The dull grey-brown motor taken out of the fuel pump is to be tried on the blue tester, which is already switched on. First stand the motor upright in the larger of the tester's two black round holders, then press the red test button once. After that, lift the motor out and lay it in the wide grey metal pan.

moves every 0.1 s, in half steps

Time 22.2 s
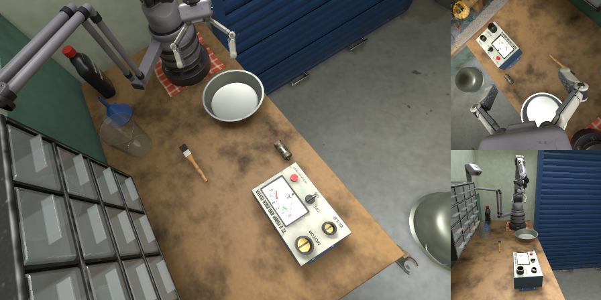C566 R475579328504580440400502497092

R500500500500500500464
R515518494504498504500
R539546486513494507500
R558572480521488510500
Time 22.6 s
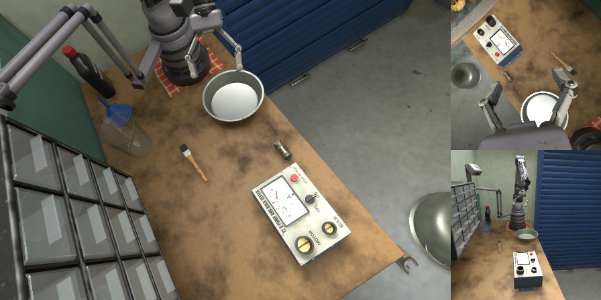C566 R480585326503583445400499494074

R568582478525486511500
R570588478528484513500
R568590478530484515500
R566592477530484515500
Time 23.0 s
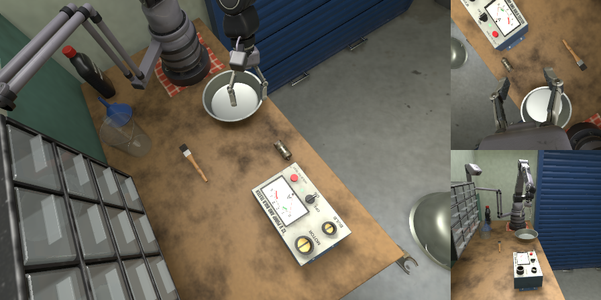C566 R494604321499593463402492482056

R564592477528484513500
R562594479528484513500
R562596481530484513500
R560598481530484513500
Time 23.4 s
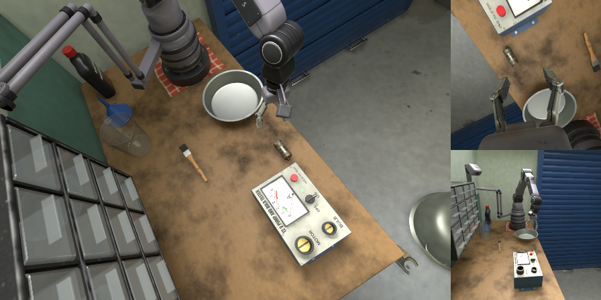C566 R506621317493598481405488471056

R556598480528484513500
R550600482528486513500
R547600485528486513500
R535596488523486512500
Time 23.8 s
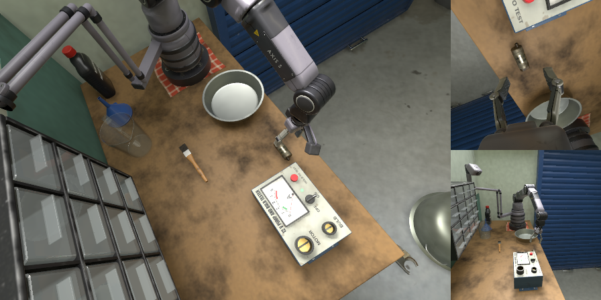C566 R518645313483599502411486456056

R519584494517488508500
R508558497511494505500
hold
R502504498
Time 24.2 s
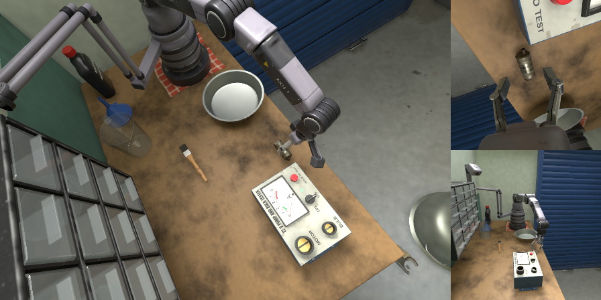C566 R519655313480598508414486452056

R500500500500500500500
R500500500
hold
hold
R496520500
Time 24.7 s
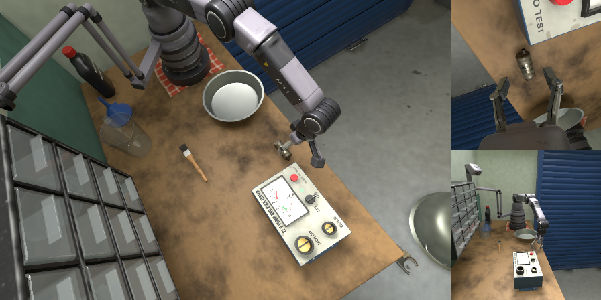C566 R520655313480598508414486451056

R492550501
R490564501500498500500
R492558501500498500461
R494540501
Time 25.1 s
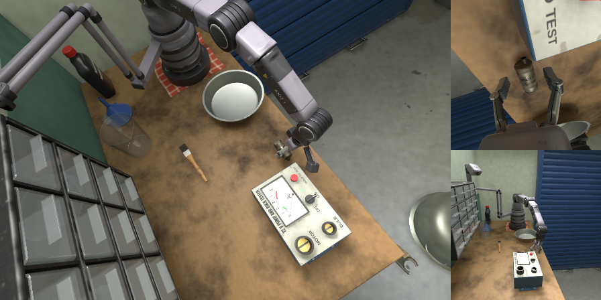C566 R518666313479597508414486451054

R496520500
hold
R500502500
hold
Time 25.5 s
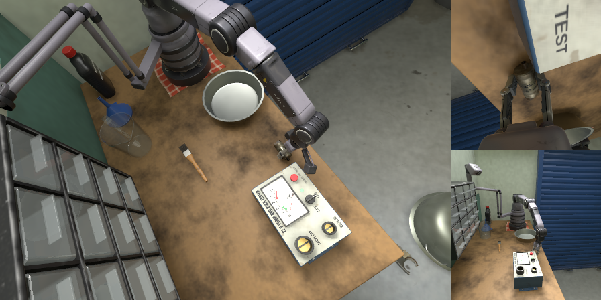C566 R517668313479597508414486451029

hold
R502470500498500498500
R502440498493498495500
R501416490483494490500
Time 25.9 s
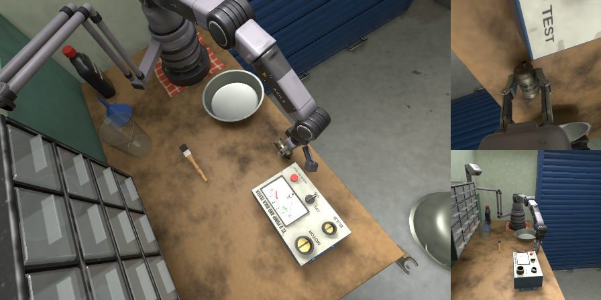C566 R518663313481598506414486451029

R500408484474492483500
R501410476470492479500
R500418468467494477500
R500428460469494475500
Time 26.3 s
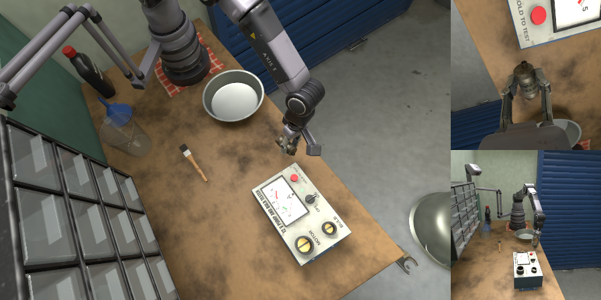C566 R518644308495599484415488449029

R501436454469494475500
R502442445469496475500
R502448441469496473500
R499454436469496473500
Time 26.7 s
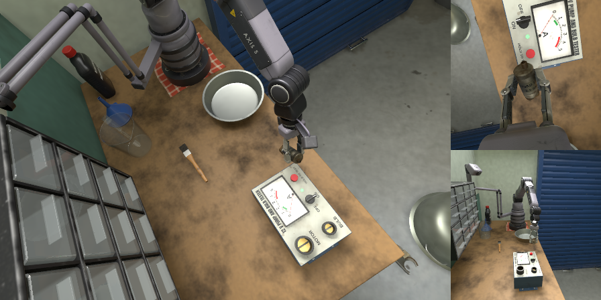C566 R518632297514592463415492448028

R500460432469496473500
R500468430471496475500
R502474427471496473500
R502480423469496473500
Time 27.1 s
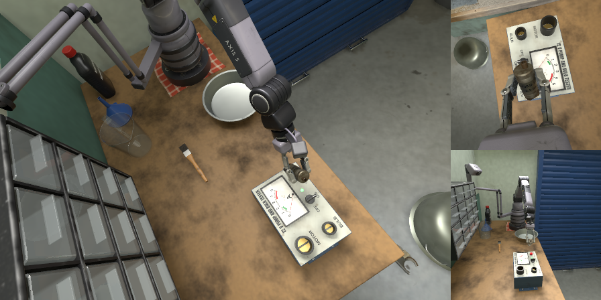C566 R518625284529580447415496447028

R501486421469496473500
R501492421469494475500
R499498422469494475500
R500504426469494475500
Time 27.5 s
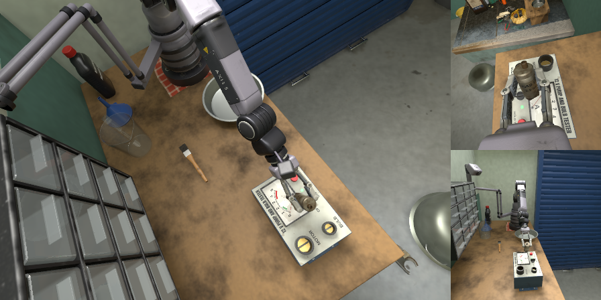C566 R518623266546556431417500444029

R500510428469492475500
R500518432469490475500
R501526439469490475500
R499536452472492479500
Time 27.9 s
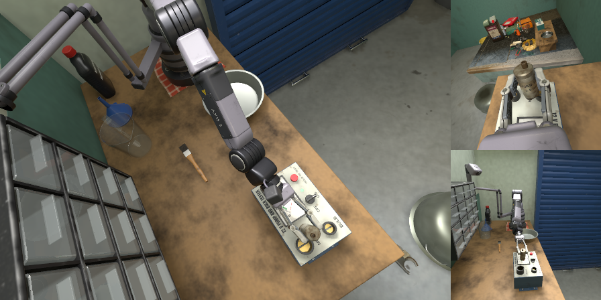C566 R518626252559531425421501439029

R498542464476494483500
R500530480
R501512494496498496500
hold
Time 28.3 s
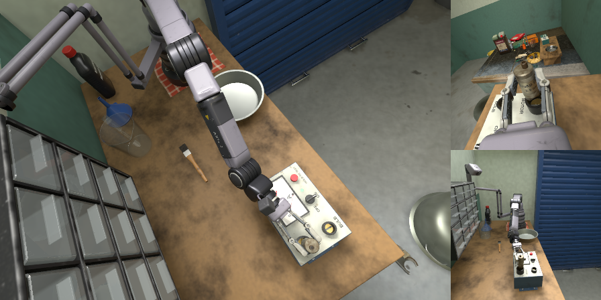C566 R518632247563518424423500436029

hold
R498506498
R496514498498500500500
R496520498
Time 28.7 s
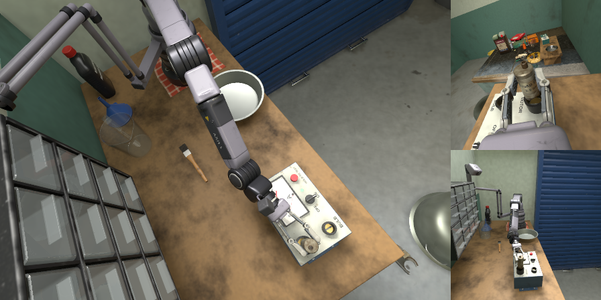C566 R518634247563517424423500436029

R498520500
R498522500
R500524500
R500526500
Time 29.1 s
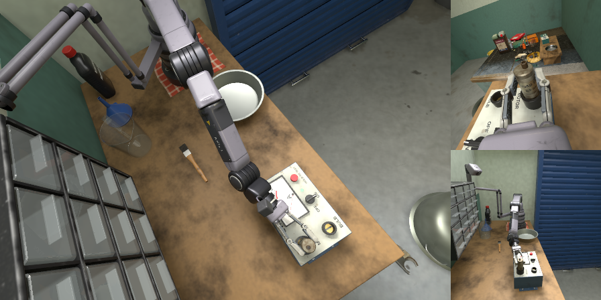C566 R517638247563517424423499436029

R500524500500500500527
R500516500
R500510500
hold
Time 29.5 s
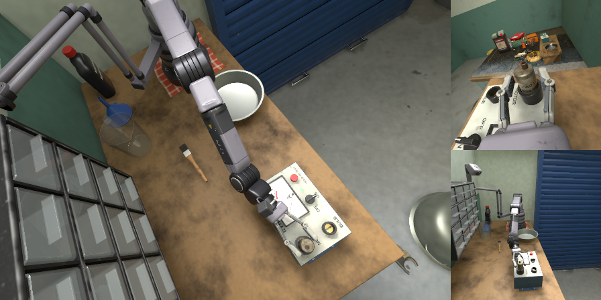C566 R517642247563517424423499436044

hold
hold
hold
R492490519513504507500
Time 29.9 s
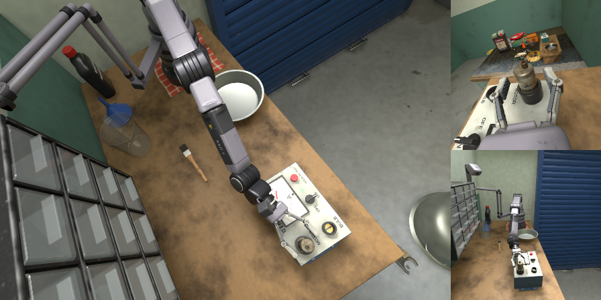C566 R517642247563517424423499436056

R486480538525506511491
R487474548534508514500
R491484549536510516470
R496488553536512518500
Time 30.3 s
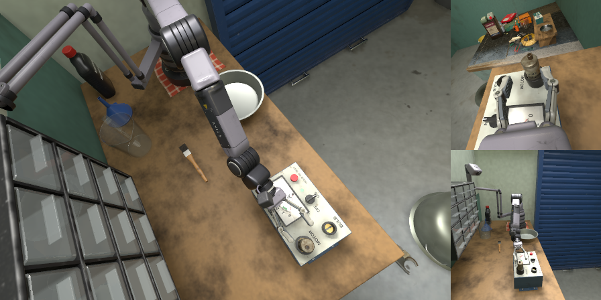C566 R515638256556539427419505441043

R500492556534512520460
R503494560534512520466
R505498564534512520500
R507502566532514521500
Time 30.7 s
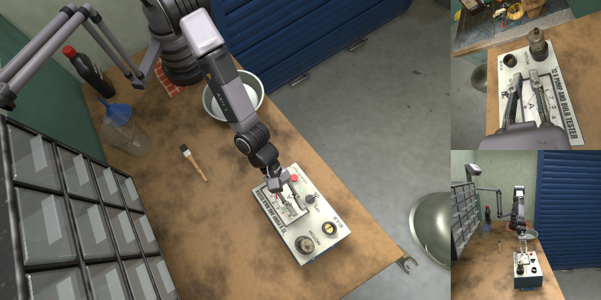C566 R515637268543563435414507450008

R507506568532514521500
R510510569532514521500
R509518567531514523500
R510530557528514521500
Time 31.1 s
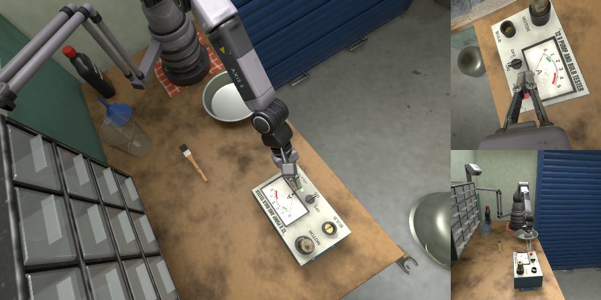C566 R517639282526582449408504461000

R509542543524512519500
R505544526517508512500
R501536508509504505500
R500522500
